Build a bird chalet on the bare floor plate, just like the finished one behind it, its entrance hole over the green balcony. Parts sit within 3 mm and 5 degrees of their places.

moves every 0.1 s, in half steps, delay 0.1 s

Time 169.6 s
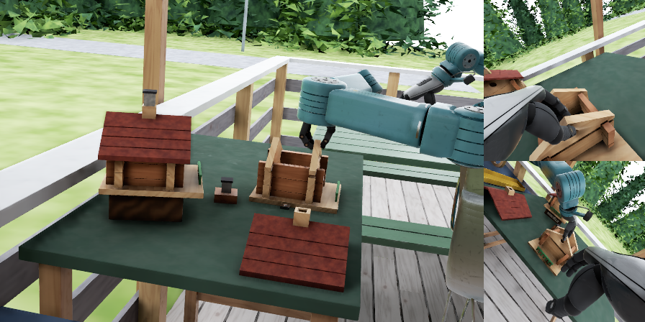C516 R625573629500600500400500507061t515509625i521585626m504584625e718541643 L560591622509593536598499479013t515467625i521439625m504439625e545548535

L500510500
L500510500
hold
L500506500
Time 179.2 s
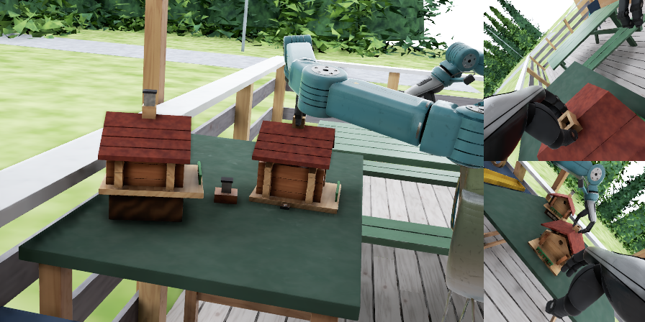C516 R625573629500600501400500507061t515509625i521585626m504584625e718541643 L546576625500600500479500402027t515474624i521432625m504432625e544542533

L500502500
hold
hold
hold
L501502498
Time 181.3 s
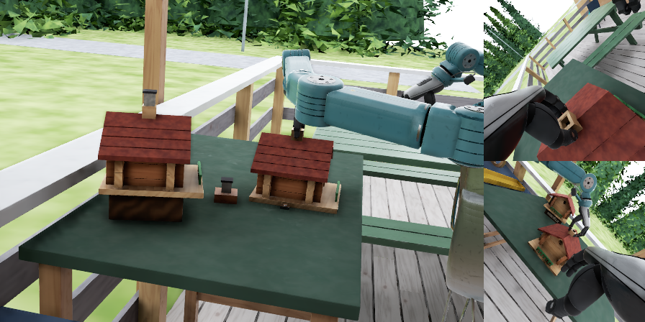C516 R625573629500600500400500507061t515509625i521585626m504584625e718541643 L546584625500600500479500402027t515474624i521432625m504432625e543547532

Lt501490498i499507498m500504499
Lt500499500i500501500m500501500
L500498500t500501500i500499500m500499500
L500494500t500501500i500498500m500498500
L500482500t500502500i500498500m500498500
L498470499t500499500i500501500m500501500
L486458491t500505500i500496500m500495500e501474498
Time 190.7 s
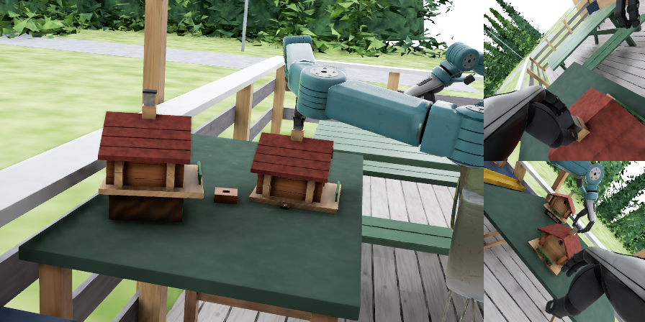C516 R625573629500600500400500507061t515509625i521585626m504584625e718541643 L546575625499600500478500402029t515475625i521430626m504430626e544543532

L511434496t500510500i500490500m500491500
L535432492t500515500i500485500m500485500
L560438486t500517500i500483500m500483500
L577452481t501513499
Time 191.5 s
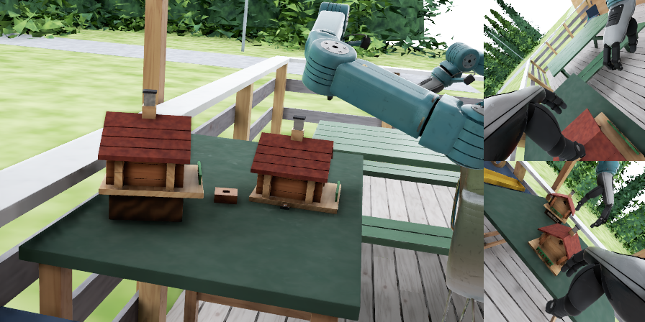C516 R625573629500600500400500507061t515509625i521585626m504584625e718541643 L566555620499600500478500402074t515498624i522408626m504409626e546529530

L543496489
L529496494
L518498495
L510500498
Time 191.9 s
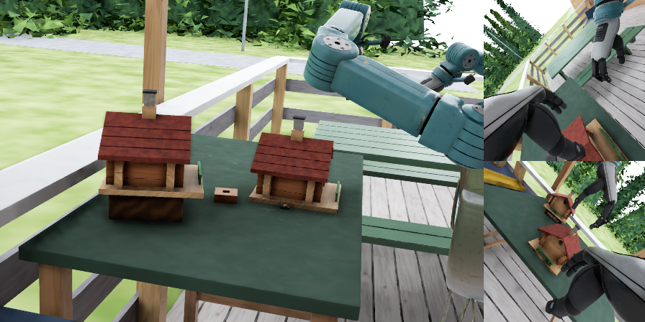C516 R625573629500600500400500507061t515509625i521585626m504584625e718541643 L576553617499600500479500402074t515498624i522408626m504409626e546528530

hold
hold
hold
hold
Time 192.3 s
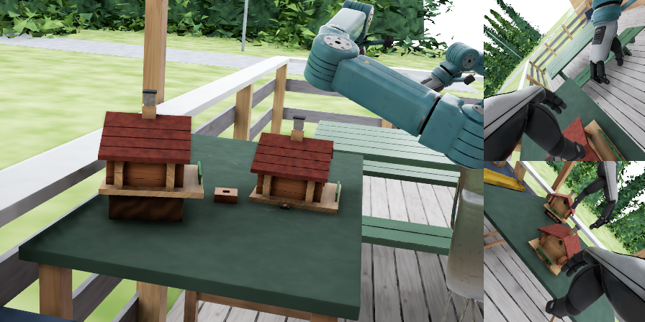C516 R625573629500600500400500507061t515509625i521585626m504584625e718541643 L577553617499600500478500402074t515498624i522408626m504409626e547528530

hold
hold
hold
hold
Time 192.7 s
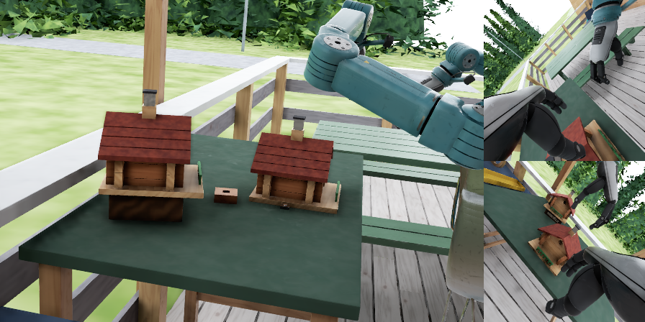C516 R625573629500600500400500507061t515509625i521585626m504584625e718541643 L577553617499600500478500402074t515498624i522408626m504409626e547528530

hold
hold
hold
hold
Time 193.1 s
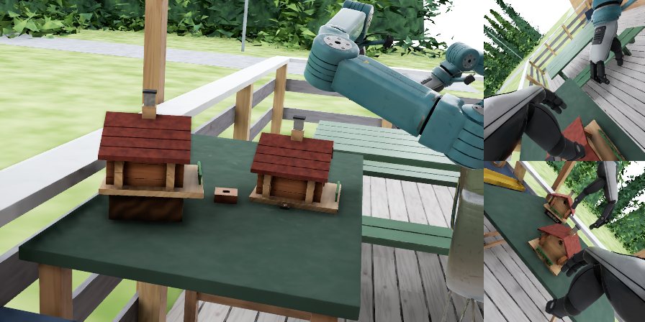C516 R625573629500600500400500507061t515509625i521585626m504584625e718541643 L577553617499600500478500402074t515498624i522408626m504409626e547528530

done
